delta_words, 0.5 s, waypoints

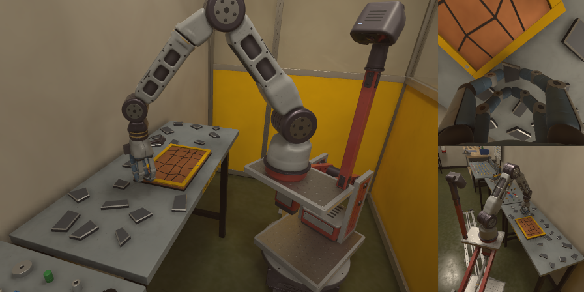R -255 488 763, -2 100 1, 60 2 -80, 24, tips 18 -18 146, 18 22 146, -18 6 145, -18 -5 146. Base. Camera 546, 1 43 90, 100 -2 0

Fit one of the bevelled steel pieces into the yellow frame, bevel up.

R right 80 up 7 away 183 tipaway 4 cw 35 tipleft 4 close 15t500510497i500486496m500488494r500513494 B500500500
